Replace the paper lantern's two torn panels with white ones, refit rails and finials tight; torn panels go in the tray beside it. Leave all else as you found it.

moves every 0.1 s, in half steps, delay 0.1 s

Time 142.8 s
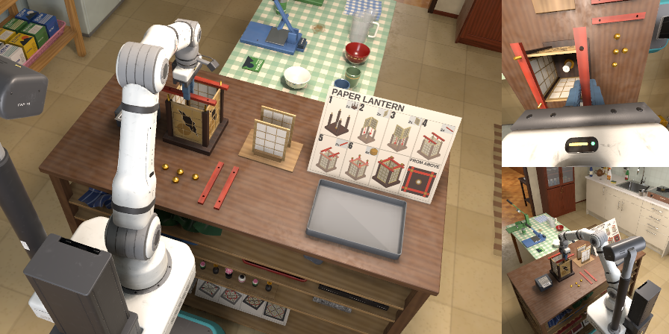C550 R467762542499600500465500406017e451667458

R588514416498502499500
R595530408498518499500
R595540408498536499500
R592548409498562499500
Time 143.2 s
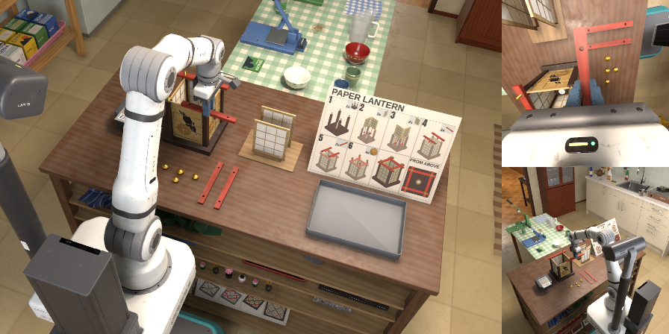C550 R485766525499600500458499409017e456663449

R590552412499582497500
R588560416499592497500
R587568417498594499500
R582576421498594499500
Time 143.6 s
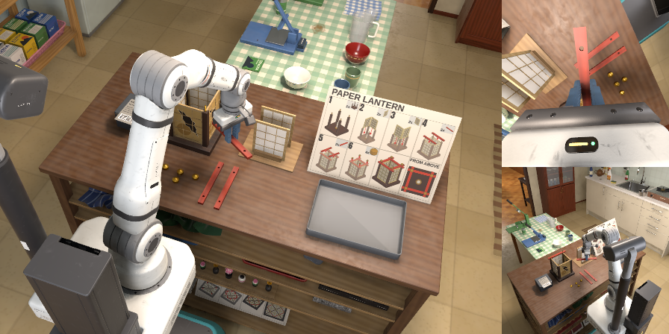C550 R503777508500600500416500446017e462663444

R579584427498594499500
R571594431498594499500
R563604440500590500500
R549610455501568498500
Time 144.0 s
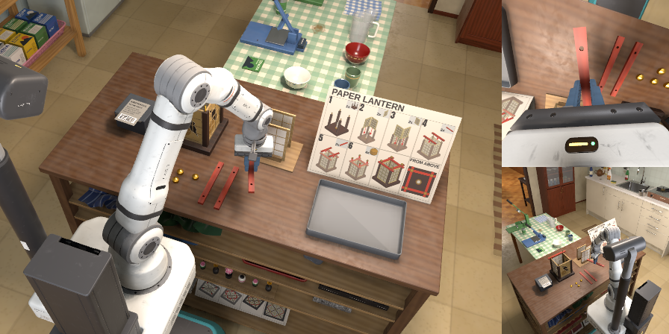C550 R519795493499600499400499508017e474666445

R532610471499542497500
R517594485499520497500
R505574496
R501546498
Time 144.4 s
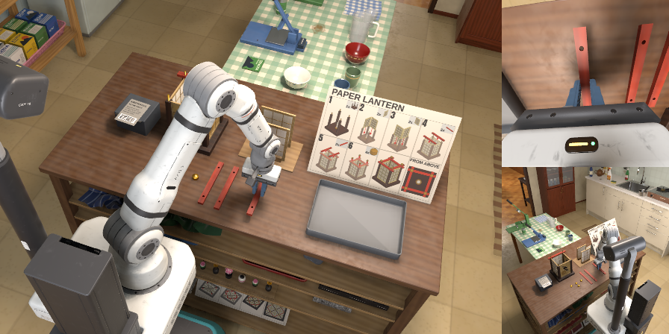C550 R525815488500600500406500535017e487676453

R500526500500500500500
R500510500
hold
R500500500
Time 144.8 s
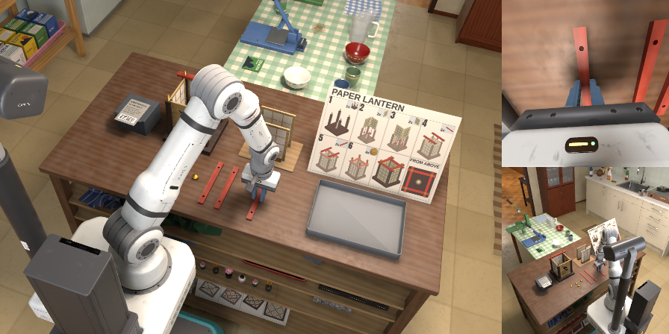C550 R525820488500600500406500535017e491680456

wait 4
R500502500
hold
hold
hold
R500502500499500502523
hold
hold
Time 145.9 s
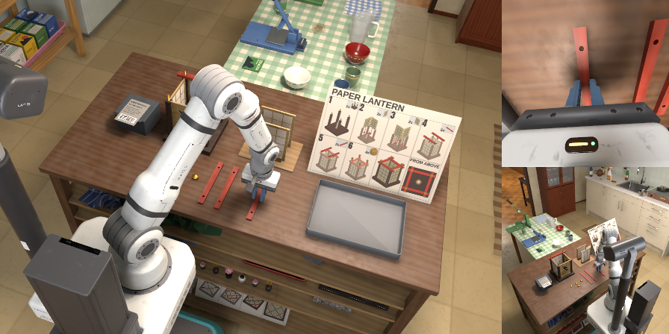C550 R525820488500600500406500535017e491680456

hold
hold
hold
hold
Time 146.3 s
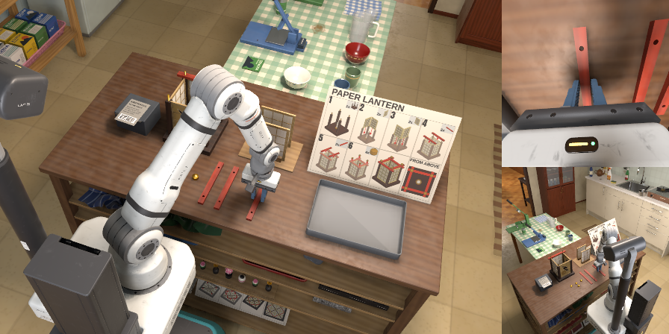C550 R525821488499600500406499535026e491680456

R500498500
R500488500
R500472500
R497456505
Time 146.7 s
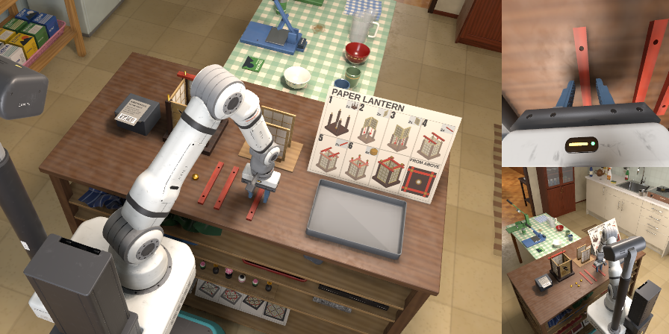C550 R525820488499600500406499535040e491680456

R490446515500504500500
R481434535500516500500
R466424559500532500500
R457420577500544500500
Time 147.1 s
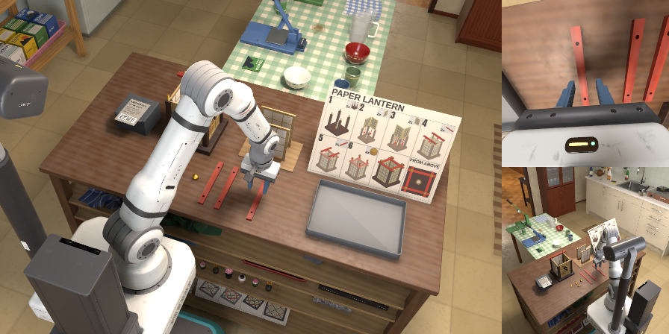C550 R523809491499600500408500539040e484674452

R451420587500554500500
R449422593500558500500
R447424597500560500500
R447426597500560500500
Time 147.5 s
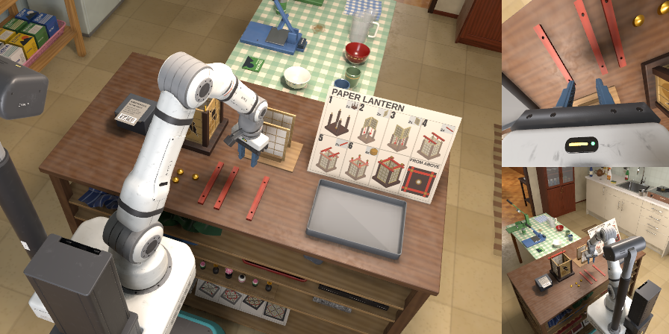C550 R513793508500600500427500568040e473670453

R447428597501560503500
R446430598502558501500
R445432600502558501500
R442434601500560500500
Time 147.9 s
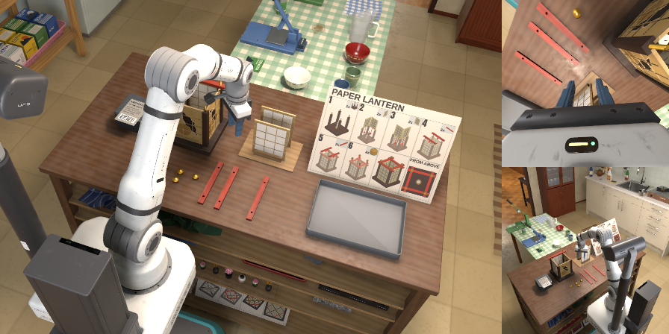C550 R502778528500600500461500592040e466669457

R444436602500560500500
R444438602502560501500
R443440603502560501500
R443446603502554501500
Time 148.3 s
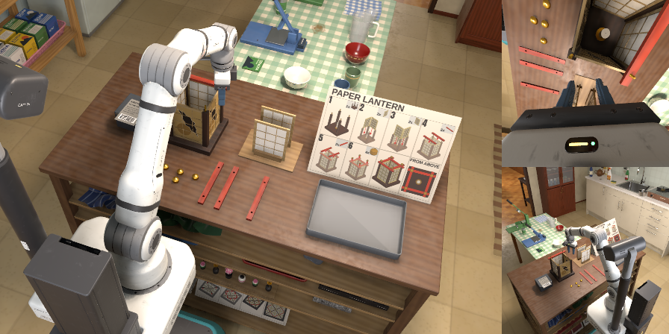C550 R491765548500600499501501600040e461673465

R442452605500544500500
R448468595500530500500
R459486578
R473510551502504501500
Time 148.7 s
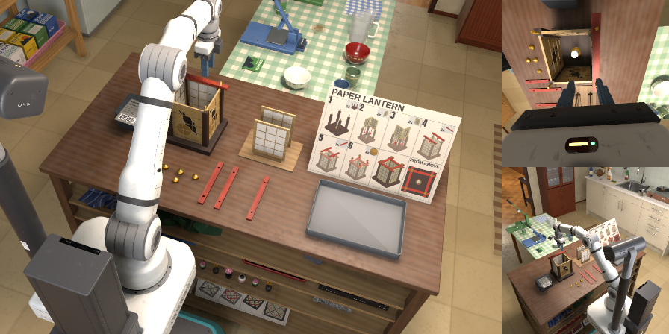C550 R479755569500600499533501595040e458683479

R486530527
R495536508
R500528500
R501514498
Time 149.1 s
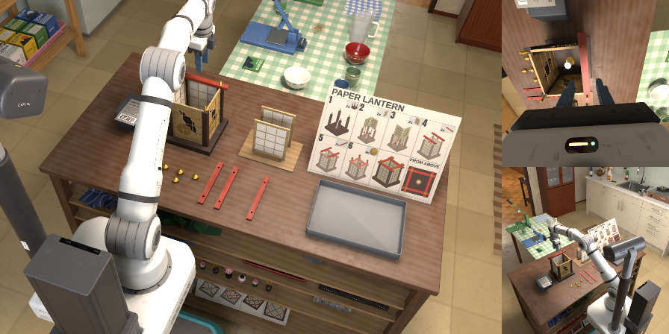C550 R475760576500600499534501594040e457689485

R501506498
hold
hold
R503518499
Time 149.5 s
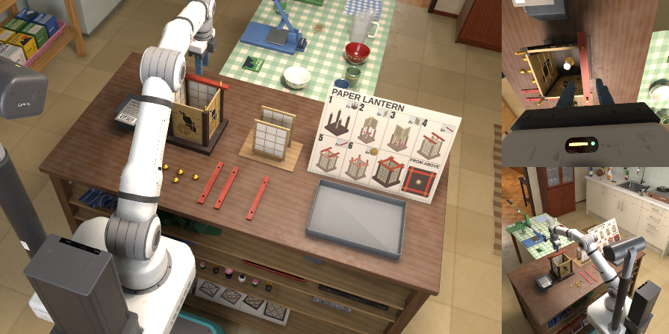C550 R475762576500600500534501594040e457689485

R503536499
R503552499
R501554498500502500500
R501542498
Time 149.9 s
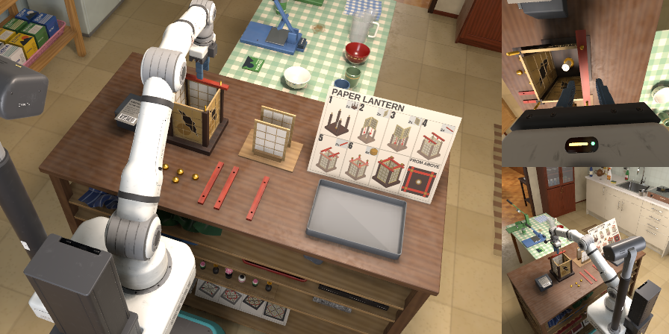C550 R476768576500600500534500594040e457691486

R501524498
R500510500
hold
R500500500
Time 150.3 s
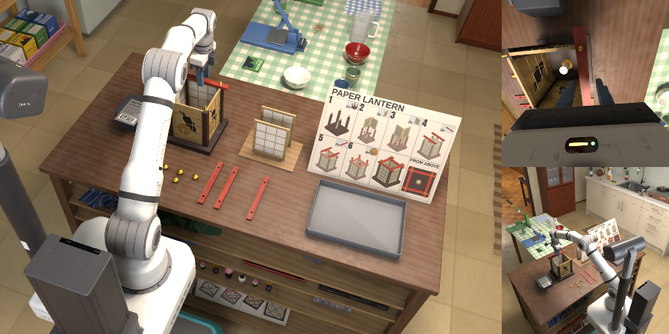C550 R476774575500600500535500594040e458692487

R500498500500500500460
hold
hold
hold
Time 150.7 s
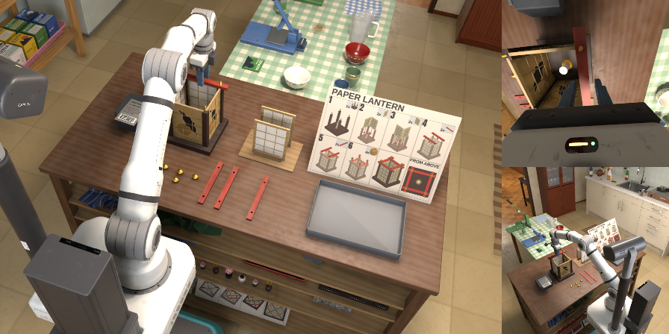C550 R476774575500600500535500594031e458692487

hold
hold
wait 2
R500480500
R501460498
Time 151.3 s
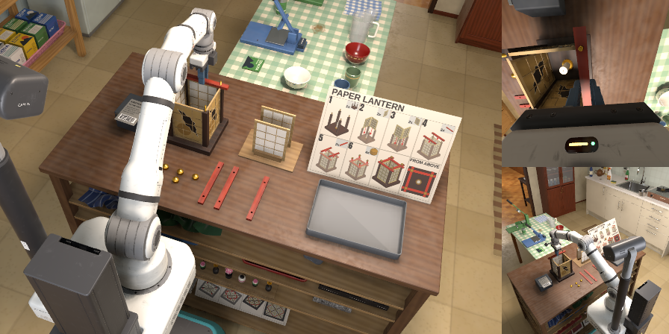C550 R476774575500600500535501594017e458692487

R502440497
R504432490500496500500
R514434466500488500500
R526442436500478500500
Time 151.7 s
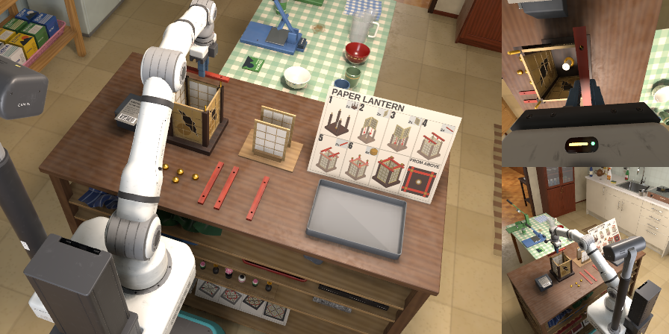C550 R476764575500600500534500594017e457689484

R540464405500462500500
R549484384500448500500
R551508376500442500500
R552520375498440499500
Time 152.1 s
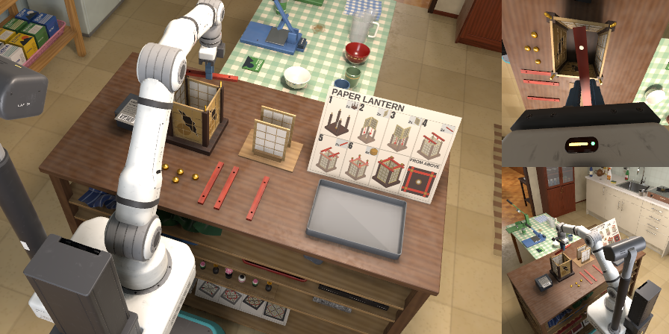C550 R483756558500600500510500599017e459676470

R553532377498440499500
R552542382498440499500
R550552385498440499500
R546560388498440499500
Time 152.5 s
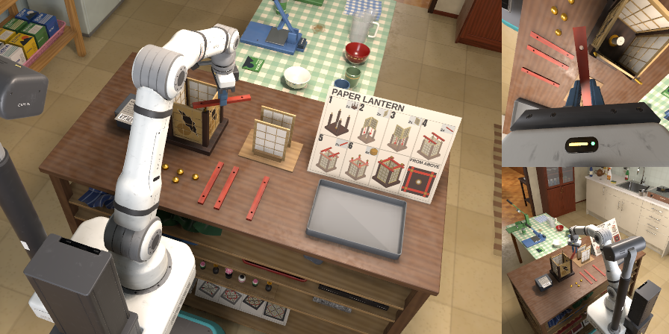C550 R494762533500600501469499595017e461666453

R545570394498440499500
R543578397500440500500
R539588407498440499500
R536596416498440499500
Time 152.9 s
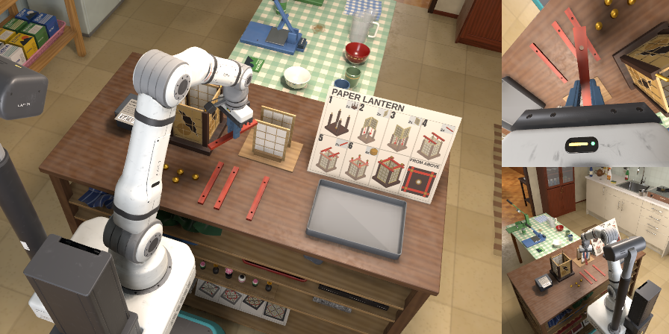C550 R504776511499600500433499574017e464664445

R530608429498444499500
R527616441500450500500
R519618458500464500500
R511612474500480500500
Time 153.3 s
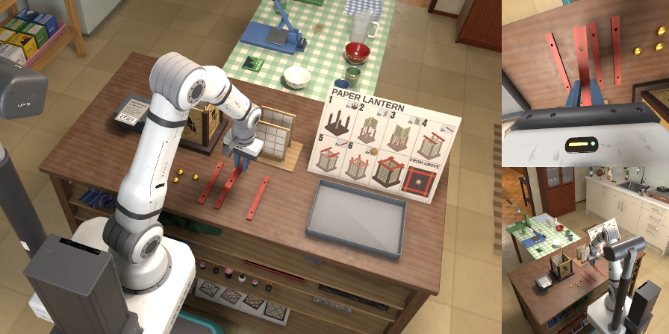C550 R510797496499600500410499543017e473667448

R504592486
R503570495
R500544500
R499526502
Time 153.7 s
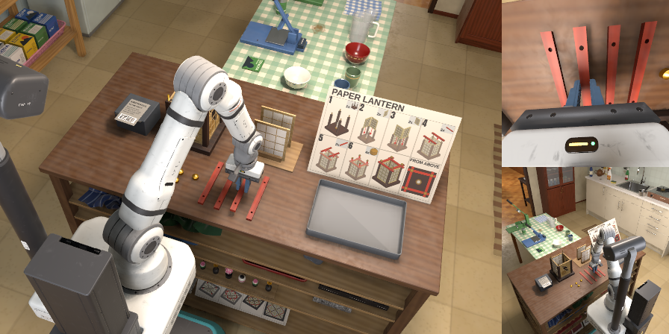C550 R512817493499600500406499535017e482676458

hold
hold
hold
R500500500500500500523
hold
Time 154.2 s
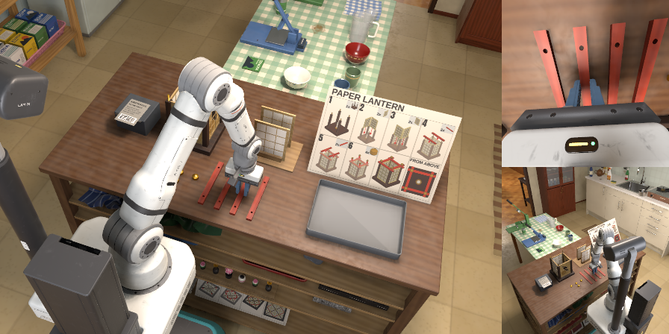C550 R512820493499600500406499535017e484678460

hold
hold
hold
hold
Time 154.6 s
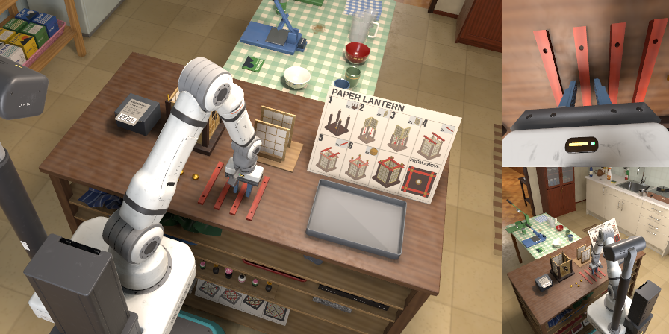C550 R512820493499600500406499535037e484678460

R500490500
R500474500
R497452505500500500490
R493436515
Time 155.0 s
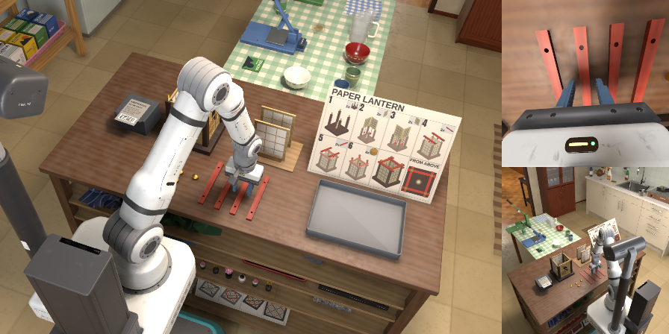C550 R512818493499600500406499535040e483677458

R486420534
R478410555
R470402571
R467402579500500500500
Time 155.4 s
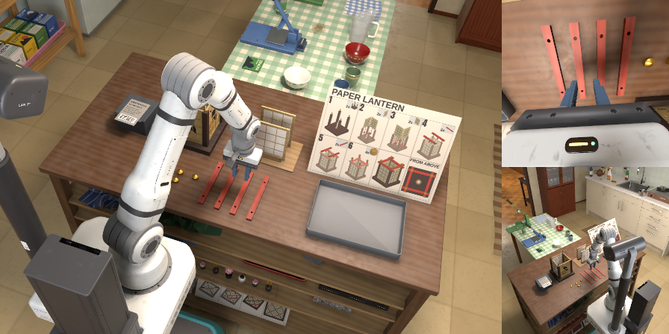C550 R509803499499600500406500535030e474670453

R465404582
R463408585
R463412590
R461414593
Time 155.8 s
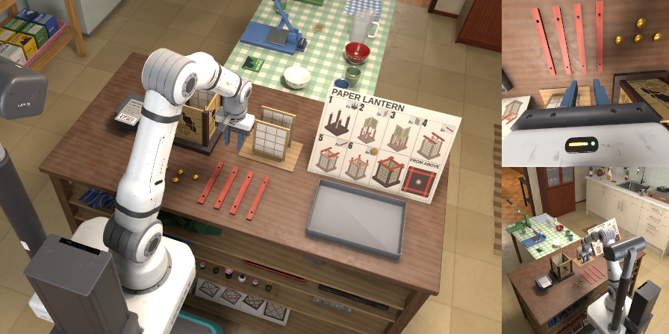C550 R502783516500600500406500535030e466667451

R460418595
R458422598
R458434598
R459448599
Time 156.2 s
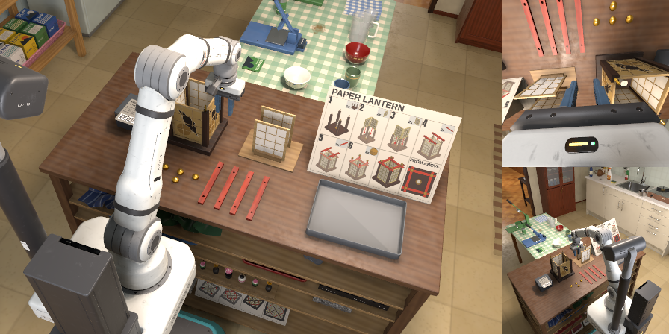C550 R494766535500600499406500535030e461668456

R465474587
R473504566
R482532541
R493546519
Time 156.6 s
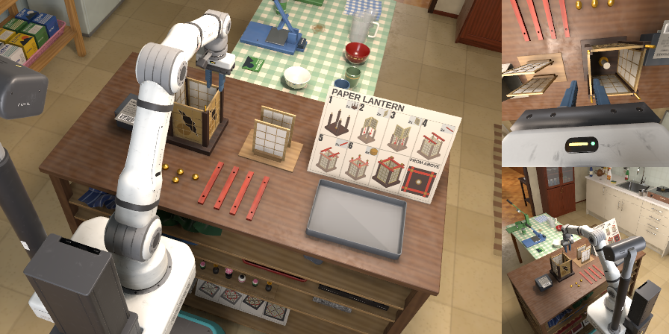C550 R486760552500600499406500535030e460674467

R499546506
R500532500
R500516500
hold
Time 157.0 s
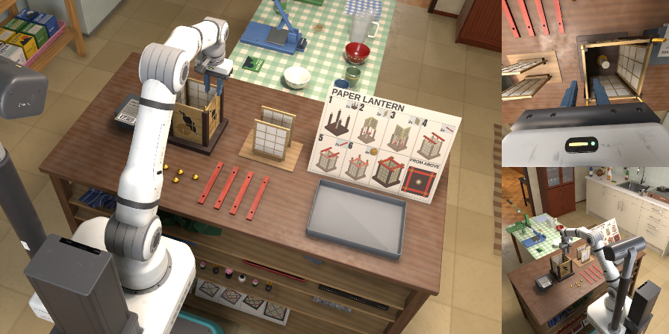C550 R485768555499600499406500535030e460677471

R501502498
hold
hold
R500512500
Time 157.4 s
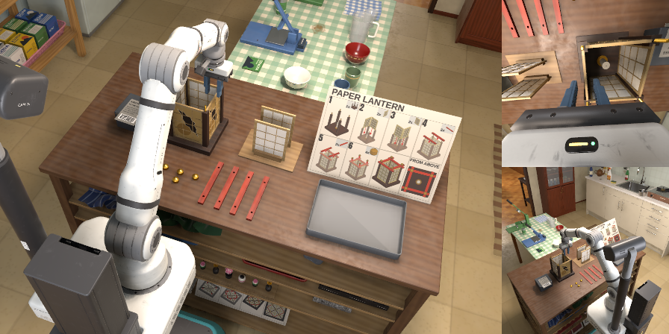C550 R485769555499600500406500535030e460677471

R500528500
R500546500
R500550500
R500550500
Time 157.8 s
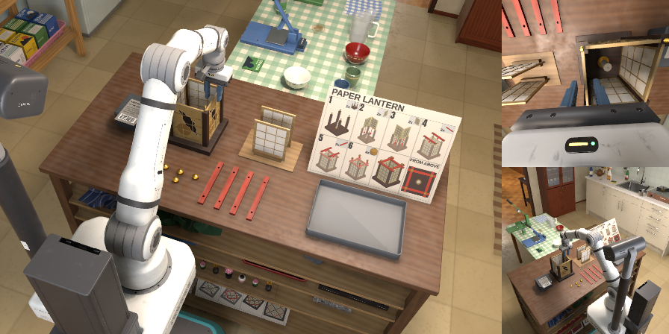C550 R485776555499600500406500535030e461678472

R500544500
R500530500
R500516500
R501506498
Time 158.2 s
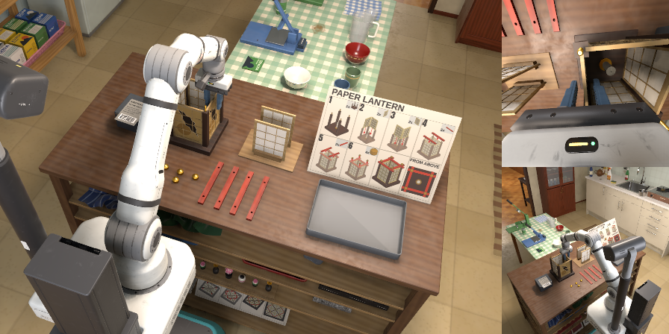C550 R485784555499600500406500535030e462681475

hold
R500500500
R500500500500500500470
hold
hold
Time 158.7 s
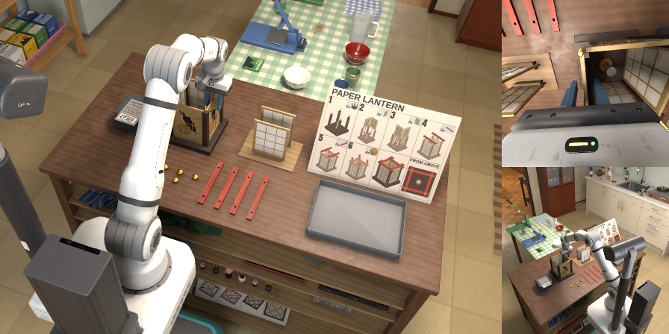C550 R485784555499600500406500535030e462681475

hold
hold
hold
hold
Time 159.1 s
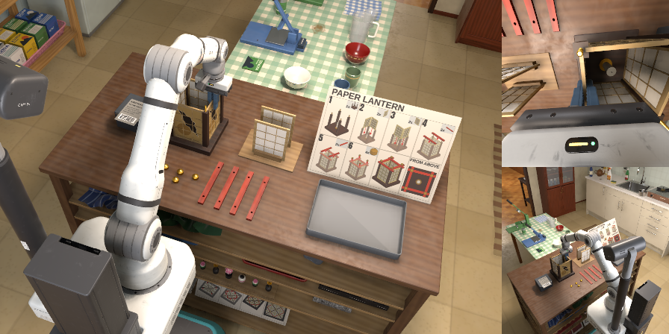C550 R485784555499600500406500535004e462681475

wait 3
R500482500
R500462500
R498442499
R498432499
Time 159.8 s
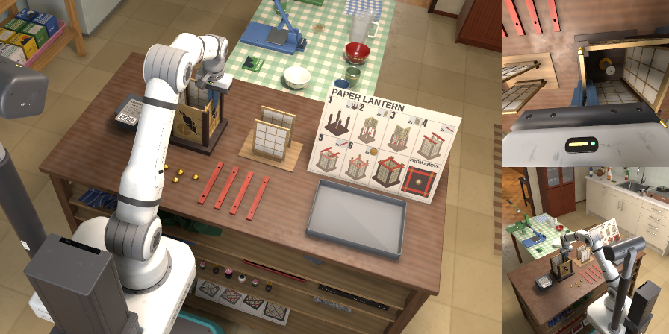C550 R485781555499600500406500535004e461680474

R500428500
R501428498
R500428500500500500500
R501428498
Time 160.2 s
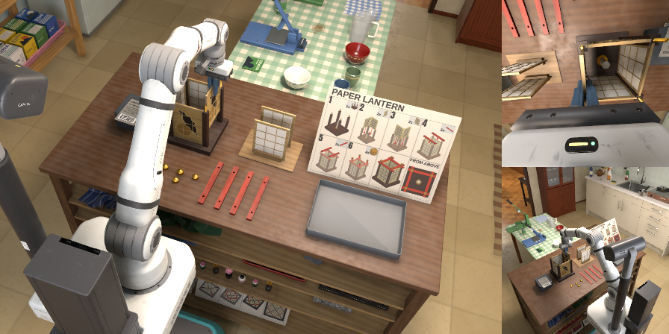C550 R485767555500600500406500535004e460676470

R500428500
R500430500
R498430499
R498428499
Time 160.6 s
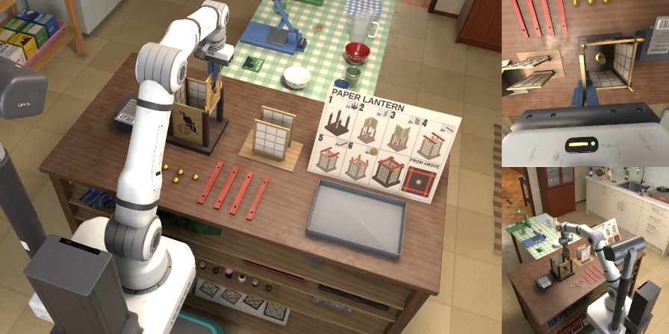C550 R485753555500600500406500535004e459674467

R500428500
R503432499
R505444496
R514456490
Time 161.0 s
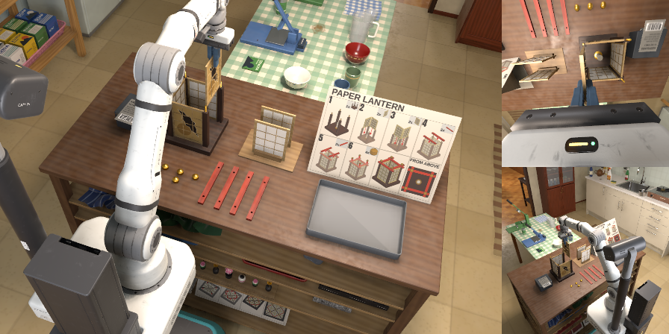C550 R485738555500600500406500535004e459673465

R535474475503504499500
R561490455506510499500
R585504440508520498500
R600512430514530497500
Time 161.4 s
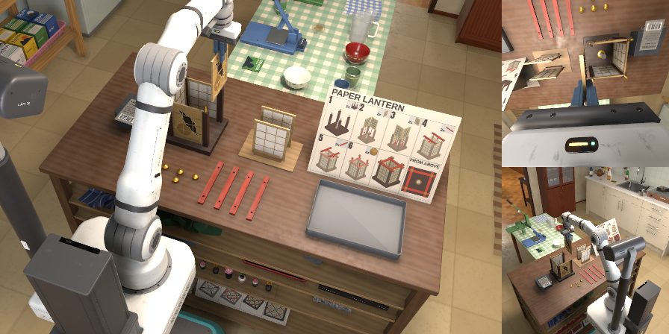C550 R492732550500600501407499537004e460670461

R605520429517538496500
R608522426518540497500
R607524427517540499500
R605526429519540500500
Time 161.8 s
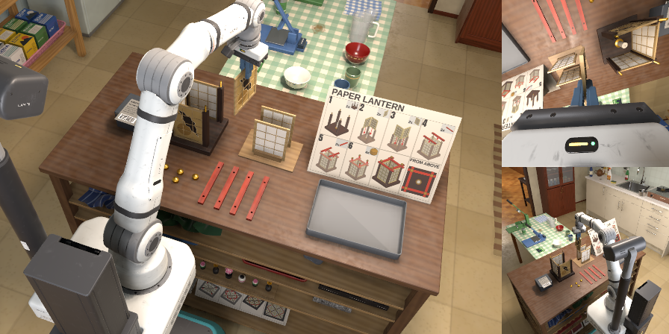C550 R513736536503599512419495558004e464665448

R605528429521540501500
R604530428521540501500
R605530429520540503500
R605532429520538505500
